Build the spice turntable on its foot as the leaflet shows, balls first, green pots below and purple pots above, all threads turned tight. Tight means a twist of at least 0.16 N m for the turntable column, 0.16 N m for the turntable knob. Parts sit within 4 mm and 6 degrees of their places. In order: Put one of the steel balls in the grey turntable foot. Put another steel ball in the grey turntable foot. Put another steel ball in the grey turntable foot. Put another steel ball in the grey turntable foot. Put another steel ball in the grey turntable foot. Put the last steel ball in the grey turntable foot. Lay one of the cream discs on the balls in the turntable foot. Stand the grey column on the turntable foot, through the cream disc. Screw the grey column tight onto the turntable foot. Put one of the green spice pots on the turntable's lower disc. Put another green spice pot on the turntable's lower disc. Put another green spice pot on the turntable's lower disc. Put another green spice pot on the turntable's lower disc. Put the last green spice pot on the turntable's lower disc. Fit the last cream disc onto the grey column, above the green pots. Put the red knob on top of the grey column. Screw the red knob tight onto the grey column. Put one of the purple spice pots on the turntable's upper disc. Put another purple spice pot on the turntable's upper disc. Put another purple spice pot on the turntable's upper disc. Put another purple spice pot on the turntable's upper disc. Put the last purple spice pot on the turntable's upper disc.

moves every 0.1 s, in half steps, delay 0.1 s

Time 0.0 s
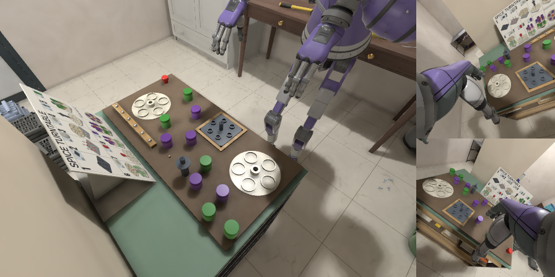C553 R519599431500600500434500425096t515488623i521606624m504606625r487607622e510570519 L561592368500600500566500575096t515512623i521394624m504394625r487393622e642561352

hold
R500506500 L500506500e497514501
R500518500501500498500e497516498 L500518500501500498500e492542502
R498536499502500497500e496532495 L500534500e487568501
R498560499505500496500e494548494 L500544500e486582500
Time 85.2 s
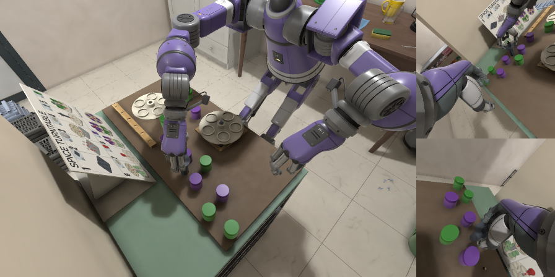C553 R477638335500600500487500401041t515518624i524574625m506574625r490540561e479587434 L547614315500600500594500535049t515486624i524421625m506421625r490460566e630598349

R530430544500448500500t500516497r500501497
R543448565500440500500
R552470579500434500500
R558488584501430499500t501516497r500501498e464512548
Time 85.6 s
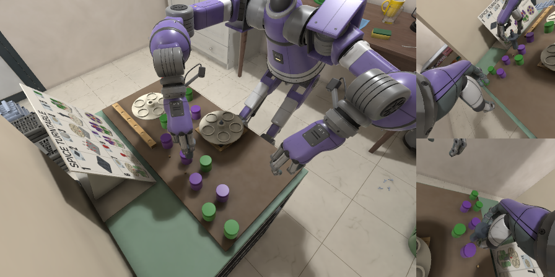C553 R483623344499600499521500402041t515518624i524574625m506574625r490541558e473582441 L547614315500600500594500535049t515486624i524421625m506421625r490460566e630598349

R561498587501428499500e470516541
R560500586501430499500e477518533 L500500500
R558502587501432499500e481520529
R555504581503438497500e487520523
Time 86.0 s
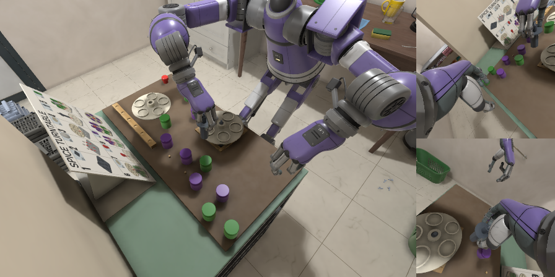C553 R496622362499600499566500425041t515518624i524574625m506574625r490542556e466585450 L547614315500600500594500535049t515486624i524421625m506421625r490460566e630598349

R551504572501448499500
R543510562503460500500
R533514547503472500500
R521516533503484497500
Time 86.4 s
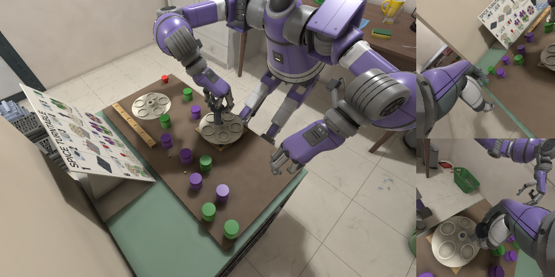C553 R506623377499600499589500455041t515518624i524574625m506574625r490542556e464589455 L547614315500600500594500535049t515486624i524421625m506421625r490460566e630598349

R512512517
hold
R501502501
hold
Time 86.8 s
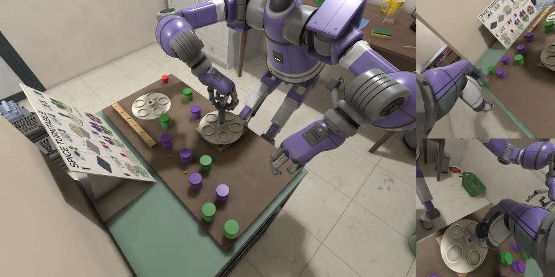C553 R509625381501600500592499462041t515518624i524574625m506574625r490542556e463591456 L547614315500600500594500535049t515486624i524421625m506421625r490460566e630598349

R500502500501500501500
R499506499503500503500
R500510497506500503500
R501512499
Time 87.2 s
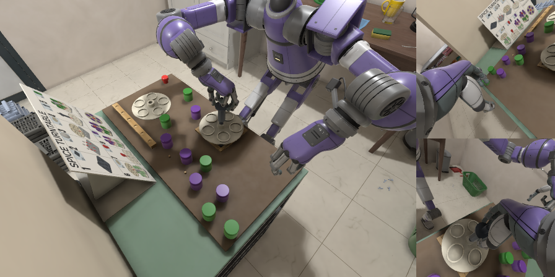C553 R509626382499600501592501462041t515518624i524574625m506574625r490542556e463591456 L547614315500600500594500535049t515486624i524421625m506421625r490460566e630598349

R500512500501500501500
R499510501
R500508500
hold
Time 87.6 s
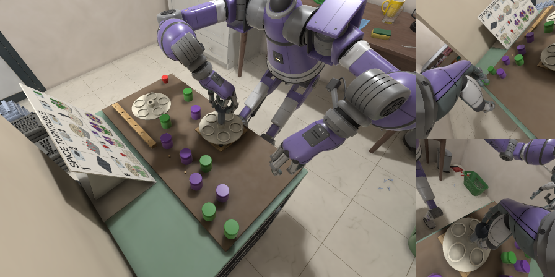C553 R509628382499600503592502462041t515518624i524574625m506574625r490542556e464592455 L547614315500600500594500535049t515486624i524421625m506421625r490460566e630598349

R500502500
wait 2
R500502500497522500500t502518497i499490498m500491498r499501499e488492524
R499502501496548499500t502519496
R499500501496572499500
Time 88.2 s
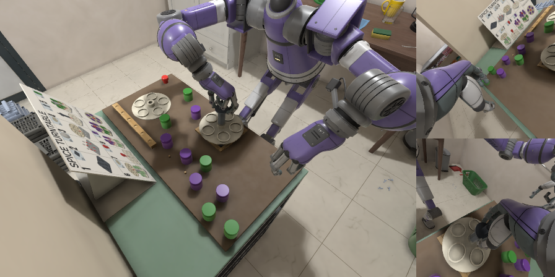C553 R509629381499600502590502456041t515518624i524574625m506574625r490542556e463591457 L547614315500600500594500535049t515486624i524421625m506421625r490460566e630598349

R499502501497590500500
R500502500500596500500
R501502501500594500500
R501502501500596500500
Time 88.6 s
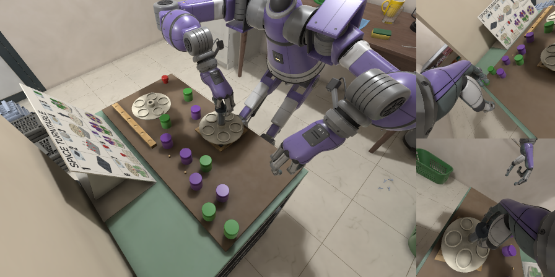C553 R509629381499600501550501413041t515518624i524574625m506575625r489543555e459586466 L547614315500600500594500535049t515486624i524421625m506421625r490460566e630598349

R500502503500602500500
R500502500500606500500
R500502500500610500500t504518497m500490497
R500502500501614501500
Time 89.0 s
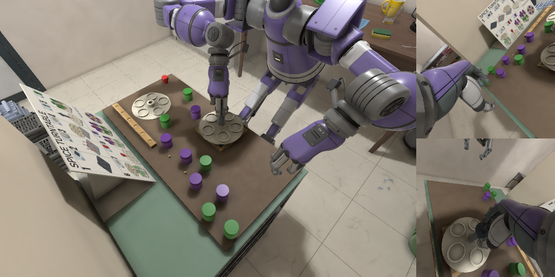C553 R509629382501600501480501402041t514519624i524574625m506575625r489543555e461581461 L547614315500600500594500535049t515486624i524421625m506421625r490460566e630598349

R501502501501612501500e558480409
R503502500500612503500e569452414 Le500498500
R503502500503612503500e579422424
R501502501503610503500e583426435
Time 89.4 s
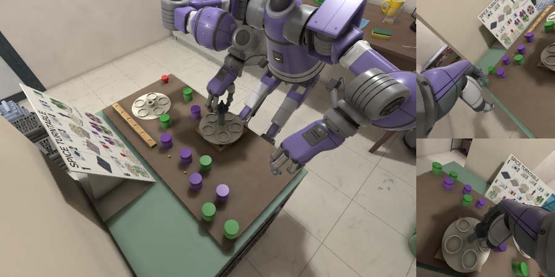C553 R509629382502600500415501448041t516518624i524574625m506574625r489543555e472576444 L547614315500600500594500535049t515486624i524421625m506421625r490460566e630598349

R500500500501612501500e574466441
R501500501501600501500
R501500501501560501500
hold
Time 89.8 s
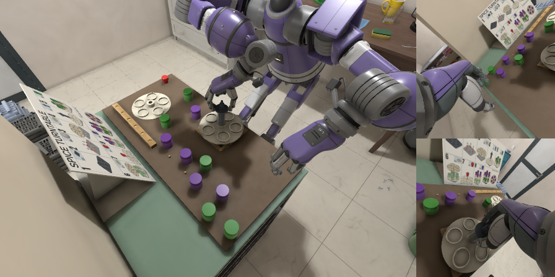C553 R509629382501600499403501523041t516518624i524574625m506574625r489543555e486567432 L547614315500600500594500535049t515486624i524421625m506421625r490460566e630598349

hold
Rt501519496i498490498
Rt500513498i499493499m500494499
Rt500503500i500498500m500499500
R500502500500496500500t500499500i500501500m500501500
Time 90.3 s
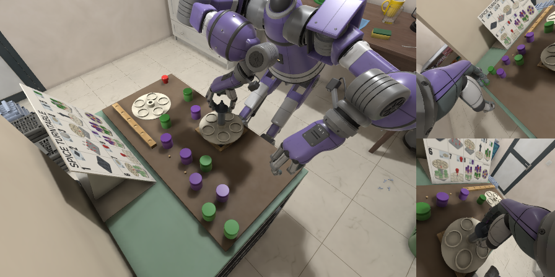C553 R509629382500600500405501531041t516518624i524574625m506574625r489543555e487568431 L547614315500600500594500535049t515486624i524421625m506421625r490460566e630598349

R500502500500494500500t500499500i500501500m500501500
R500502500500480500500t500498500i500502500m500502500
R501500499500444500500t500498500i500502500m500503500e488462524
R499500499500412500500t500496500i500504500m500505500e475452542
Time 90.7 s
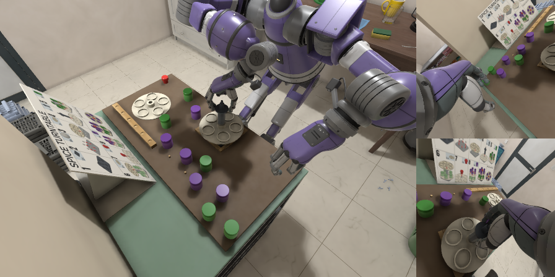C553 R509629382501600500402501520046t517516625i524577626m506576625r489543555e486568432 L547614315500600500594500535049t515486624i524421625m506421625r490460566e630598349

R500498500500398500500
R499500501500396500500t499498500r500498504
R500498500500394500500t499500500r500499505
R500498500500396497500r500500506
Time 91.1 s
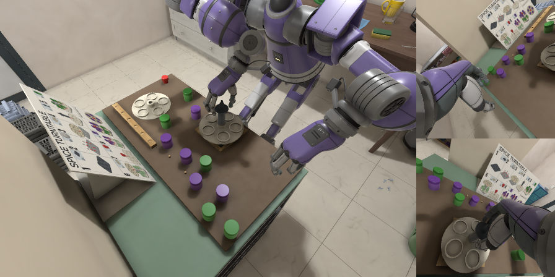C553 R509629382500600501414500449053t516512625i524580626m506581625r489542557e478562442 L547614315500600500594500535049t515486624i524421625m506421625r490460566e630598349

R500498500500394497500t499501500r501499506e438520584
R499500501499396499500
R499500501499400499500i499500500r501498504
R499500499499400499500e468526558
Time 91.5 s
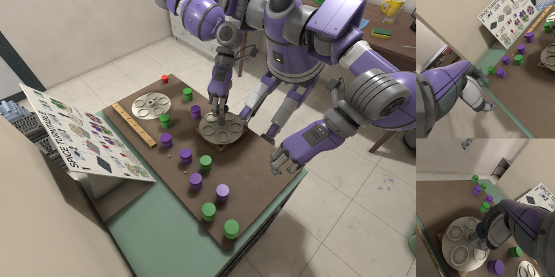C553 R509629382499600501474501403052t515513625i524580626m506581625r490541564e466565458 L547614315500600500594500535049t515486624i524421625m506421625r490460566e630598349

R499500499499408499500
R499498499500414497500
R497498497500418497500e490534505
R497500497500418497500
